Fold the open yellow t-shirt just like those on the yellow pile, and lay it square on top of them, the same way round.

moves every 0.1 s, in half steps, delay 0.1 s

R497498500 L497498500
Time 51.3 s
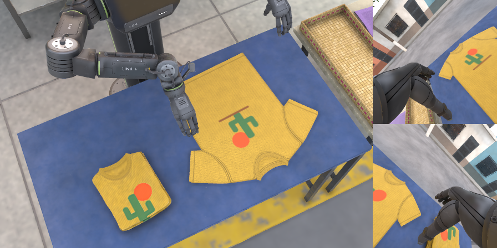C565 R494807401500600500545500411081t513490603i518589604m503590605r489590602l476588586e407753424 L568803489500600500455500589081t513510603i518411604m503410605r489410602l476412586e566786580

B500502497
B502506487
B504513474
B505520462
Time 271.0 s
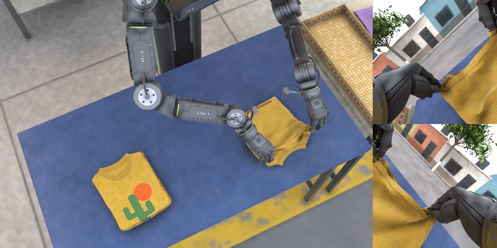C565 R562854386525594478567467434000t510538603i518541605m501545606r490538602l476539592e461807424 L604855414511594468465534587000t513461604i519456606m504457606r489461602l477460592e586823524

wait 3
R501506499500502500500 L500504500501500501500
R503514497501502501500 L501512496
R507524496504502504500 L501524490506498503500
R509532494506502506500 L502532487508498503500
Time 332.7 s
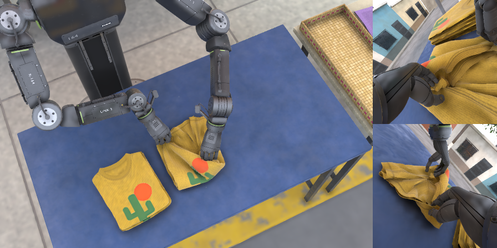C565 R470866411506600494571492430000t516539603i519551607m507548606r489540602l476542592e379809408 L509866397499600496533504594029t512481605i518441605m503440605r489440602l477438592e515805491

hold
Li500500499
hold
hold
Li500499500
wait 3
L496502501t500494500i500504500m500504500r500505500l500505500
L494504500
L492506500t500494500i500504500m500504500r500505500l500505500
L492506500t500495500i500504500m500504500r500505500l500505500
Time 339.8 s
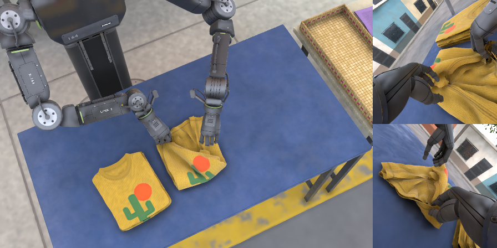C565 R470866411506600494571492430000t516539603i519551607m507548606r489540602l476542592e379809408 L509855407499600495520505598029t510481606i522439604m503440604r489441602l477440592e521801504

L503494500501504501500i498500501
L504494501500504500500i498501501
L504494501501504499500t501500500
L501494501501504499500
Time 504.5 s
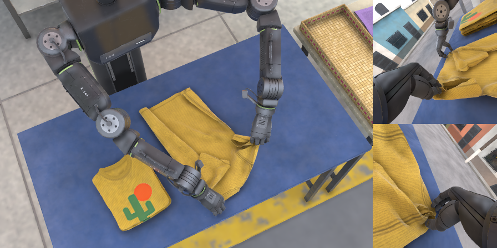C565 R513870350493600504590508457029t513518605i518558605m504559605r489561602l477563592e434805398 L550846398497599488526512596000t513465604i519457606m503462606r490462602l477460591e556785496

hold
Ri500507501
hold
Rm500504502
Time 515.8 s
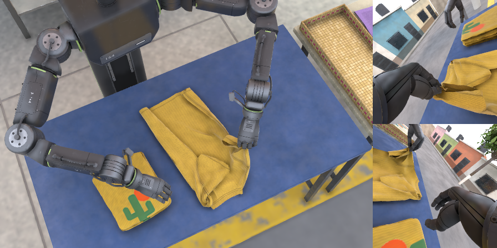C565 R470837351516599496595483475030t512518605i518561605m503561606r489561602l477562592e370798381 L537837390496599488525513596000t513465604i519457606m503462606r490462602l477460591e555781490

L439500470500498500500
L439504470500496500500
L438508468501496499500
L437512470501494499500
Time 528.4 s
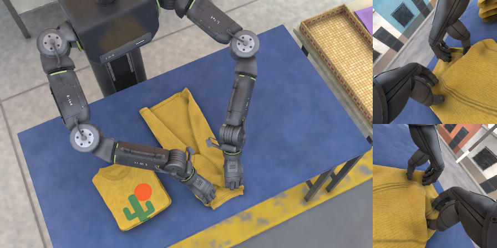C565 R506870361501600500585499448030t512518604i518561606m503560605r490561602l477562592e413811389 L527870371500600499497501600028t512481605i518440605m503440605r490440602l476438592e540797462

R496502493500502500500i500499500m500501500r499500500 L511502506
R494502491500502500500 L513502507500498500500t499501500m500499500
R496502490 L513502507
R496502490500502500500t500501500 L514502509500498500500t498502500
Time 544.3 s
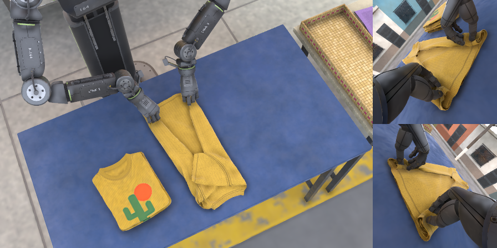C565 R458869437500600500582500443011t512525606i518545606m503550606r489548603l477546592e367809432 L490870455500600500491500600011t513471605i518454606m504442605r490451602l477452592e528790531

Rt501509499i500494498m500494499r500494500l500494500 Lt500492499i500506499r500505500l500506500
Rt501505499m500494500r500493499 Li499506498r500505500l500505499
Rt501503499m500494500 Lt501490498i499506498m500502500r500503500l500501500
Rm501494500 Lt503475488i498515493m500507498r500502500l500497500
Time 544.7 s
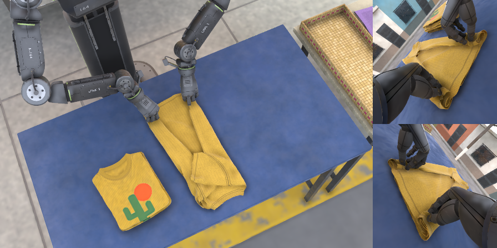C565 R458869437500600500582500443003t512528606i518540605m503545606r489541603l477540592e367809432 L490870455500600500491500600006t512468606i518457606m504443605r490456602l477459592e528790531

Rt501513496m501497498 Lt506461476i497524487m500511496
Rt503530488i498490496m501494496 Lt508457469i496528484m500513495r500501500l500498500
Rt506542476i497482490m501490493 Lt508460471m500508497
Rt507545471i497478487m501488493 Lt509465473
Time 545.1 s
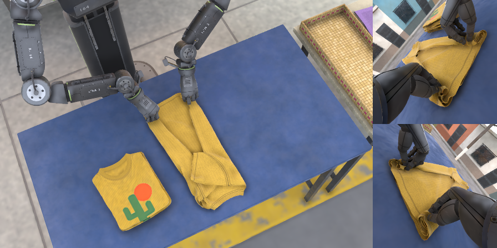C565 R458870437500600500582500443000t512530605i517542605m503543605r489539602l477539592e367809432 L490870455500600500491500600000t510453600i518461604m503451602r490457602l477456592e528790531

Ri498477486 Lt509474479i497517488r500501500l500501500
Li497517489
Ri497476486m501487493 L500500500
hold
hold
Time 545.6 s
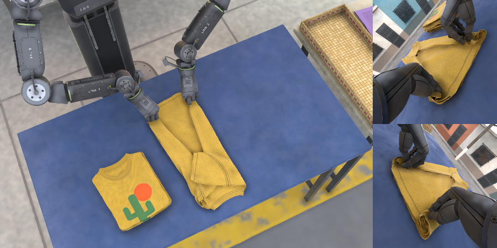C565 R458870437500600500582500443000t512532605i518542605m503544605r489538602l477539592e367809432 L490870455500600500491500600000t510451599i517466602m503449602r489458603l476457592e528790531

hold
R499498501t507542471 L500498500
R499492501 L499496501
R499484504500500497500 L499494501
R499478504499500496500 L497492503
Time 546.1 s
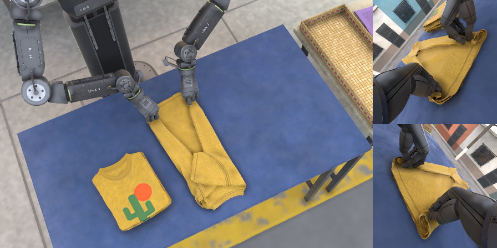C565 R458869437500600500582500443000t512532605i518543606m504544605r489538602l477539592e367809432 L490870455500600500491500600000t510451599i517466602m503449602r490458602l476457592e528790531

R503470509497500494500 L496488501497500500500
R504466510 L494486503
R510464513497500497500 L494486503497500500500
R513466516497500497500 L497486503497500500500
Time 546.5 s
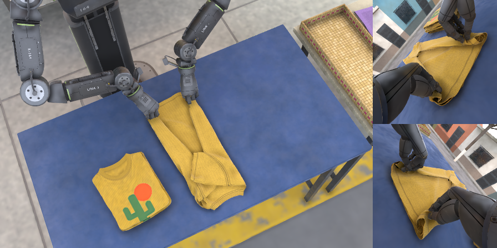C565 R459865438503600499582497443000t512532605i518543606m504544605r489539602l477539592e366808431 L490869455500600499491501600000t510451599i517466602m503449602r490458602l476457592e529790532

R515470516 L497486503
R515476516e518494496 L497488503497500500500
R514482511 L497490503
R511488509499500499500
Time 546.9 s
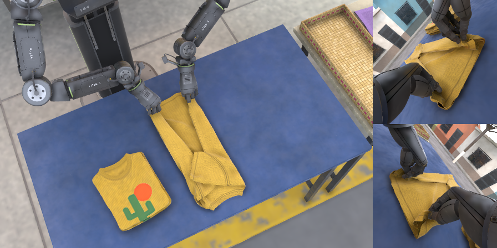C565 R461860440504600498582496443000t512532605i518543606m504544605r489539602l477539592e368808431 L490867455500600498491502600000t510451599i517466602m503449602r490458602l476457592e529789533

R506492506 L497494500499500499500
L497496500
hold
hold
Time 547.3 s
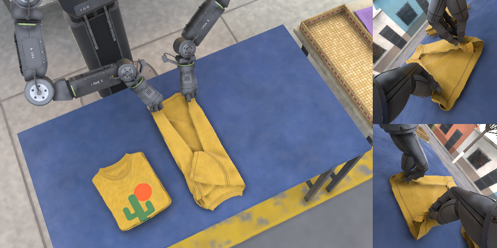C565 R463858441504600497582495443000t512532605i518543606m504544605r489539602l477539592e370808431 L490866455500600497491503600000t510451599i517467602m503449602r490458602l476457592e529789533

hold
R500494500
R503490497
R506482494
R509478492
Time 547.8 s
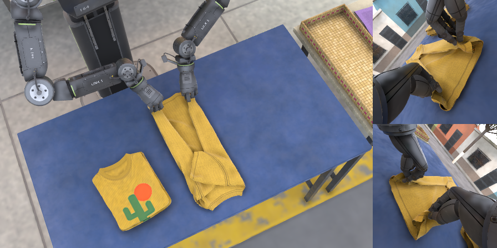C565 R463857441504600497582495443000t512532605i518543606m504544605r489539602l477539592e370807431 L489866455500600497491503600000t510451599i517467602m503449602r490458602l476457592e529789533

R510474490
R510474490
R509478492
R506482494
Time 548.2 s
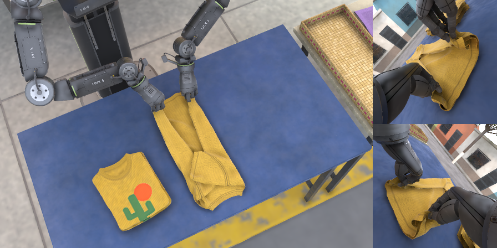C565 R465853439504600497582495443000t512533605i518543606m504544605r489539602l477539592e372806430 L489866455500600497491503600000t510451599i517467602m503449602r490458602l476457592e529789533

hold
hold
hold
hold
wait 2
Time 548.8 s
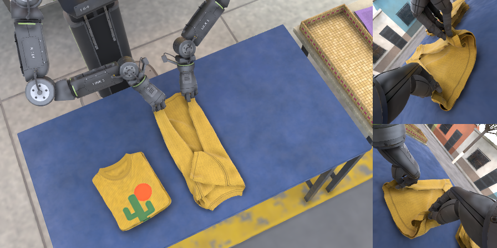C565 R466852439504600497582495443000t512533605i518543606m504544605r489539602l477539592e373805429 L489866455500600497491503600000t510451599i517467602m503449602r490458602l476457592e529789533

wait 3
R492500497
R486500494
R479500490
R475502489
R469508486
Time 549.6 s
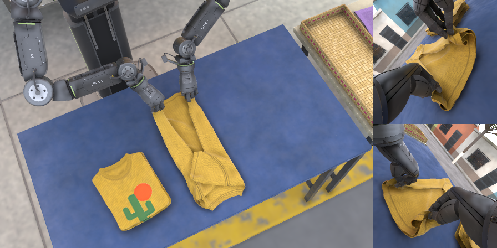C565 R464852438504600497582495443000t512533605i518543606m504544605r489539602l477539592e371805429 L489866455500600497491503600000t510451599i517467602m503449602r490458602l476457592e529789533

R466512486
R466516488
R470518490e475494497
R477518494
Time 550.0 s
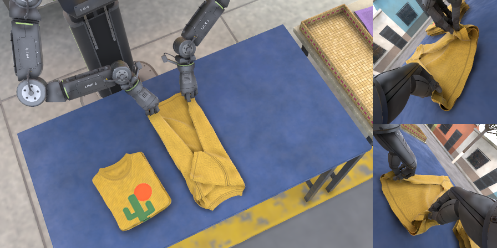C565 R459854435504600497582495443000t512533605i518543606m504544605r489539602l477539592e365804428 L489866455500600497491503600000t510451599i517467602m503449602r490458602l476457592e529789533

R484516496
hold
R494504500
hold
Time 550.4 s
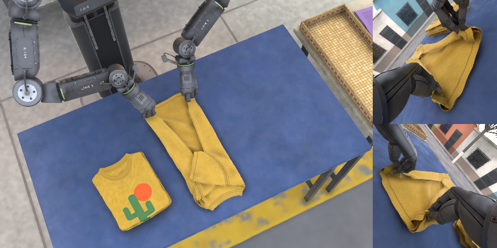C565 R457857434504600497582495443000t512533605i518543606m504544605r489539602l477539592e363804428 L489866455500600497491503600000t510451599i517467602m503449602r490458602l476457592e529789533

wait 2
Rt506538476i497479489m500489494r500502501l499502500
Rt503519490i499494496m499501498r499511501l498510501
Rt500494499i500513500m499512500r499520501l499521501
Rt500484500i499518501m498517500r500520500l501522500
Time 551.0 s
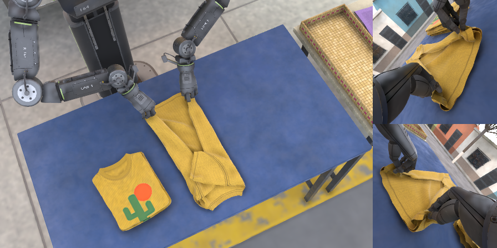C565 R456857434504600497582495443000t513533604i518543606m505545605r489542603l476542592e362804428 L489866455500600497491503600000t510451599i517467602m503449602r490458602l476457592e529789533

Rt500480501i499520499m499517500
Rt500485501i500511499m499509500r501507499
Rt500495500i500504499m500503500r501503499l501503499
Rl500501499
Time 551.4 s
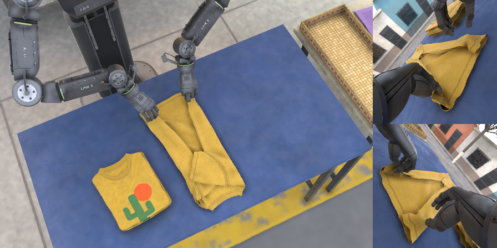C565 R456857434504600497582495443034t512517604i517563605m503563605r489561603l477563592e362804428 L489866455500600497491503600000t510451599i517467602m503449602r490458602l476457592e529789533

Rm500499500
Ri500499500
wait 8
R496496501
R492492500
R486486497
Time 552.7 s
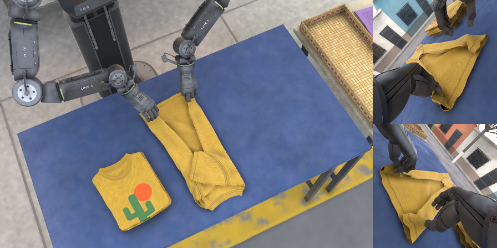C565 R456857434504600497582495443034t513516604i517562605m503562605r489563602l477564591e362804428 L489866455500600497491503600000t510451599i517467602m503449602r490458602l476457592e529789533

R479482496
R475476494
R472474494
R473476496
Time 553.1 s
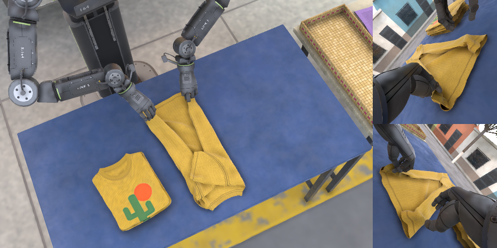C565 R453854434504600497582495443034t513516604i517562605m503562605r489563602l477564591e359802428 L489866455500600497491503600000t510451599i517467602m503449602r490458602l476457592e529789533

R477480497
R484486498
hold
hold
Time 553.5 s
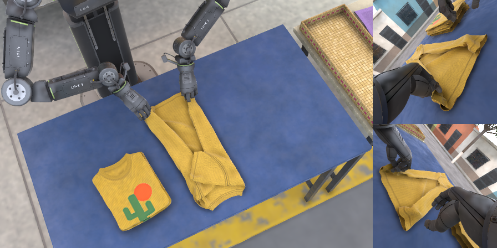C565 R450851433504600497582495443034t513516604i517562605m503562605r489563602l477564591e355800427 L489866455500600497491503600000t510451599i517467602m503449602r490458602l476457592e529789533

hold
L496496499
L492492497500498500500
L486488494500494500500
L482484490500492500500
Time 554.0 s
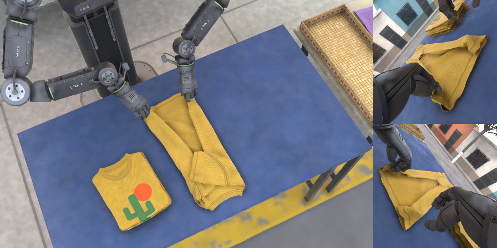C565 R449850433504600497582495443034t513516604i517562605m503562605r489563602l477564591e355800427 L489865455500600497491503600000t510451599i517467602m503449602r490458602l476457592e529789533

L476484487500488500500
L475484486500488500500
L472490486500486500500
L472494486500486500500
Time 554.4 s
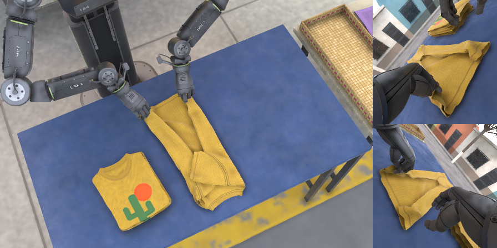C565 R449850433504600497582495443034t513516604i517562605m503562605r489563602l477564591e355800427 L486863453500600497485503599000t510451599i517467602m503449602r490458602l476457592e528791530

L470498487500486500500
L472502488499484499500
L473504490499484499500
L475506489499486499500
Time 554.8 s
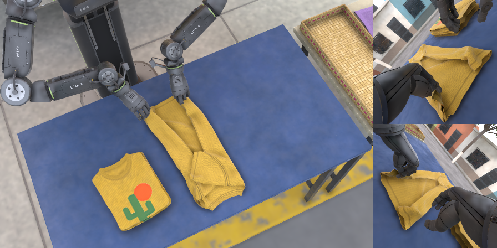C565 R449850433504600497582495443034t513516604i517562605m503562605r489563602l477564591e355800427 L481862450501600497476503597000t510451599i517467602m503449602r490458602l476457592e525794526

L477508491500488500500e483516474
L482510493500488500500
L487510496
L490508499500494500500
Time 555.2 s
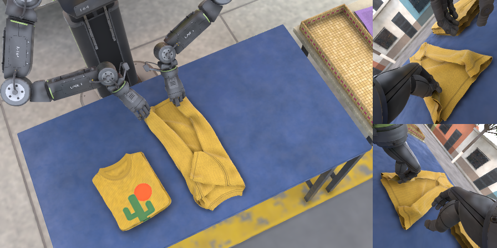C565 R449850433504600497582495443034t513516604i517562605m503562605r489563602l477564591e355800427 L477864449501600497469503595000t510451599i517467602m503449602r490458602l476457592e522798522

R499498501 L493504499500496500500
L496502501
L499500501
hold
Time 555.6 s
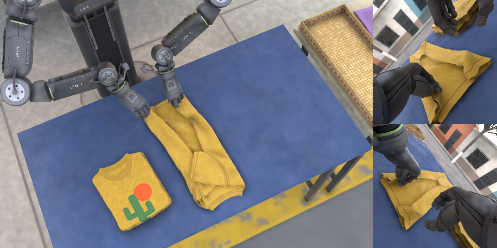C565 R449850433504600497582495443034t513516604i517562605m503562605r489563602l477564591e355800427 L476865448501600497466503594000t510451599i517467602m503449602r490458602l476457592e521799521

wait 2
L496502501
L493504501
L489508500
L487508501
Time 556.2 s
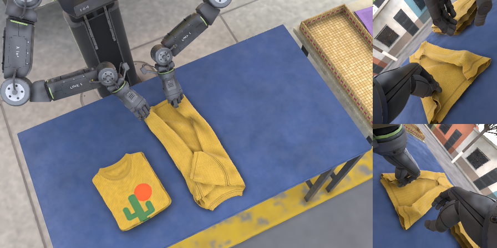C565 R449850433504600497582495443034t513516604i517562605m503562605r489563602l477564591e355800427 L475866448501600497466503594000t510451599i517467601m503449602r490458602l476457592e520799521

L486508500
L487506501
hold
L496502501
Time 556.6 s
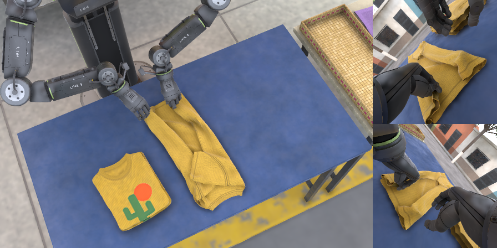C565 R449850433504600497582495443034t513516604i517562605m503562605r489563602l477564591e355800427 L473867448501600497466503594000t510451599i517467601m503449602r490458602l476457592e519801520

L499500501
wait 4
Lt507480485i498511493m501505499r500498500l500498500
Lt504501498i501494501m501498501r499489501l499490501
Lt503526505i502477504m500490503r500479501l499482500
Lt503532506i502474504m500488503r500485500l500481500
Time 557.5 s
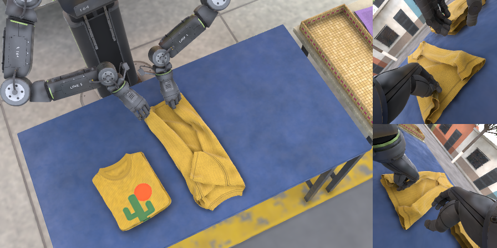C565 R449850433504600497582495443034t513516604i517562605m503562605r489563602l477564591e355800427 L473867448501600497466503594000t510452599i517466602m503448602r489455603l476454592e519801520

Lt503537506i501475503r501492499
Lt504543507i501471505r500495499l501493499
Lt505549507i500466505
Lt507546504i499465503
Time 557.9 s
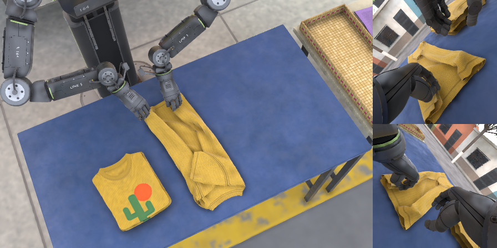C565 R449850433504600497582495443034t513516604i517562605m503562605r489563602l477564591e355800427 L473867448501600497466503594001t510461598i517457601m503437605r490440602l476436592e519801520

Lt501504500i499494500
Lt499481500i500511500m500503499r500504500l500505500
Lt500461495i500524498m501508498
Lt498502500i501501500m501500500r500499500l500499500
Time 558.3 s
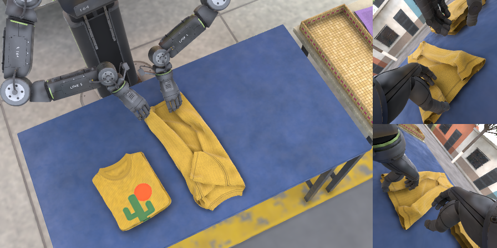C565 R449850433504600497582495443034t513516604i517562605m503562605r489563602l477564591e355800427 L473867448501600497466503594047t514493604i517432605m503437605r489437602l476435592e519801520

Lt499508501i500497501m500497501
Lt499506502i500497501m500498501r500497500l500497500
Lt499499500i500499500m500498500
Lm500499500
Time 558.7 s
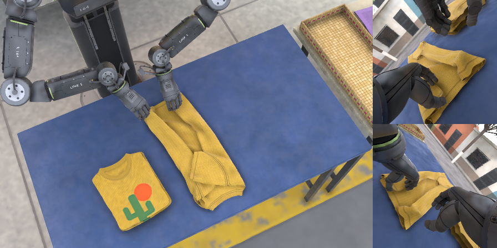C565 R449850433504600497582495443034t513516604i517562605m503562605r489563602l477564591e355800427 L473867448501600497466503594037t513487605i517437605m504438605r489437602l476435592e519801520

hold
hold
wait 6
L499494501
L499486501
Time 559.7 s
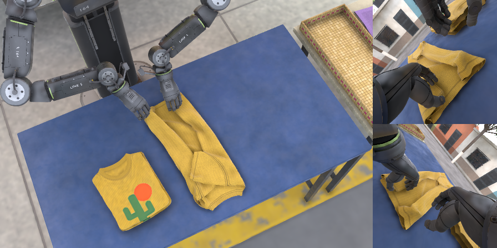C565 R449850433504600497582495443034t513516604i517562605m503562605r489563602l477564591e355800427 L473867448501600497466503594035t512484604i518437605m504437605r489437602l476435592e519801520

L500478503
L499474504
L499472504
L497472503
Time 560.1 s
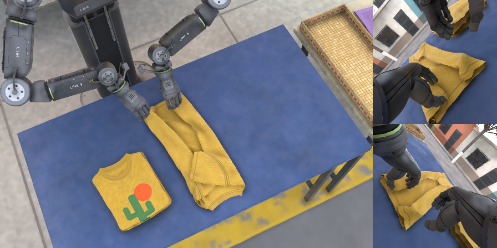C565 R449850433504600497582495443034t513516604i517562605m503562605r489563602l477564591e355800427 L473864448501600497466503594035t512484604i518437605m504437605r489437602l476435592e519800520

L497478503
hold
hold
hold
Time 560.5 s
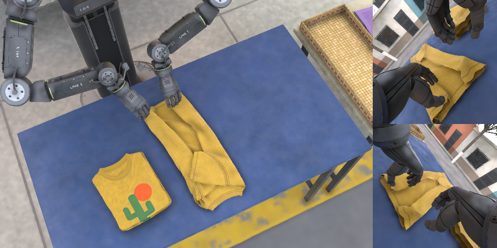C565 R449850433504600497582495443034t513516604i517562605m503562605r489563602l477564591e355800427 L473861448501600497466503594035t512484604i518437605m504437605r489437602l476435592e520799520

Rt500499500i500501500m500501500r500501500l500501500 Lt500501500m500499500r500499500l500499500
R499500504500502500500t500494500i500506500m500506500r500506500l500506500 L501496504t500506500i500495500m500495500r500494500l501495500
R500502508499504499500 L506494509497502500500m500495500
R501506513497506497500 L508492514496504499500l500496500
R503508517497508497500 L513492518496506499500e515486518
R504512521497510494500 L515490524493506499500e520482526
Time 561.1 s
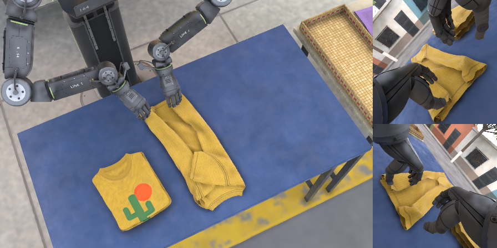C565 R449851433505600497581494442044t513511604i518568605m503568605r489568602l477570592e355801427 L474860449501600496467504594045t512489604i518432605m504432605r489431602l477430592e521799522

R504514527497512494500 L518488527493508499500
R505514528494512494500 L520488531492508497500
R504514530494512494500 L520486531492508497500
R504512527494512494500 L518488530492508497500
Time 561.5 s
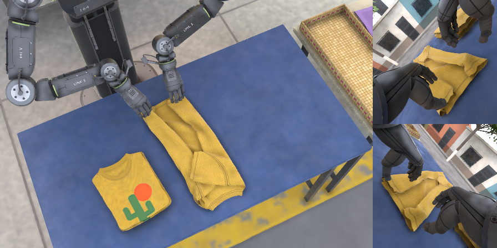C565 R450853437507600495577491437046t513510604i518568605m503568605r489569602l477570592e357805430 L477858453502600492471508595046t512490604i518432605m504432605r489431602l477430592e525796527

R503512523496510496500 L515490524493508499500
R503508517497508497500 L513492518496506499500
R501506513 L507494513
R500504508499504499500 L504496507499502499500
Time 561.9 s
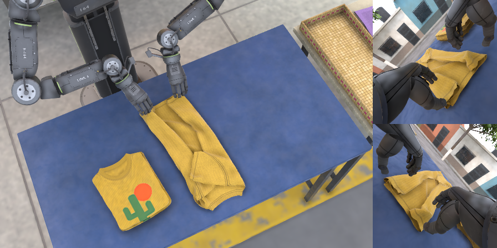C565 R451855441509599491572487432046t513510604i518568605m503568605r489569602l477570592e359810433 L480857457503599487475513596046t512490604i518432605m504432605r489431602l477430592e527793533

L501498504
hold
hold
hold
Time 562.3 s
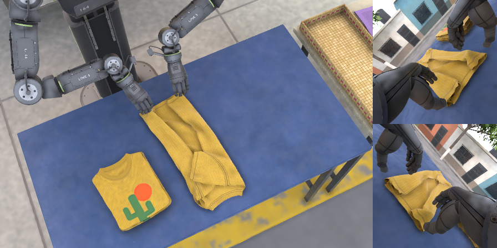C565 R451856442510599491571486431046t513510604i518568605m503568605r489569602l477570592e359811434 L481856458503599487476514596046t512490604i518432605m504432605r489431602l477430592e528792535

R497504500 L499504501
R494508500501500501500 L500508503501498501500
R493516501501502501500e499498499 L500516506
R493524501503502503500 L500522508504496501500
R492532500503504503500 L500530508506496500500
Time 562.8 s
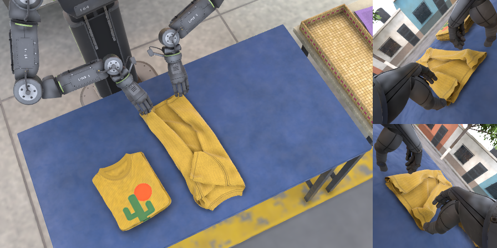C565 R451857442509599491571487431046t513510604i518568605m503568605r489569602l477570592e359811435 L481858458503599487475513596046t512490604i518432605m504432605r489431602l477430592e527793535

R492538500504504504500 L500536508507496501500
R493540501503504503500 L500538506
R496540501 L499540504504498501500
R497538503 L499536501
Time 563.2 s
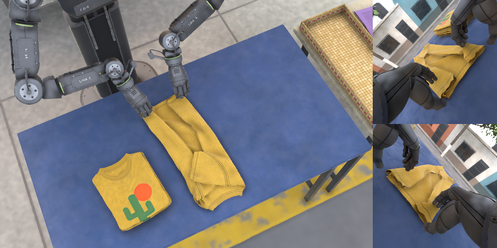C565 R450863442507600493570490429046t513510604i518568605m503568605r489569602l477570592e359812436 L481863460502600491473509596046t512490604i518432605m504432605r489431602l477430592e526795535

R499534501 L499532501
R499526501 L499524501e494508491
R499518501 L499518501
R499510501
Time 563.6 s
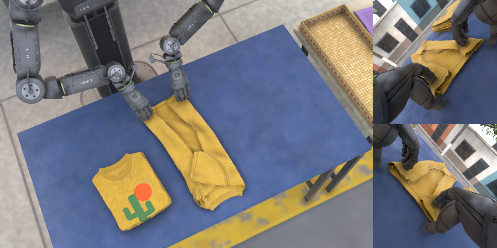C565 R450869442507600493569490429046t513510604i517568605m503568605r489569602l477570592e359814438 L481869460502600492473508596046t512490604i518432605m504432605r489431602l477430592e525798534

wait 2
Ri500500501
Lt501500500
Rm501500500 Lm500499500
Rt500503501i500498500m501498500r500498500l500497500 L500502500t501497500i500502500m500502500r500502500l500502500
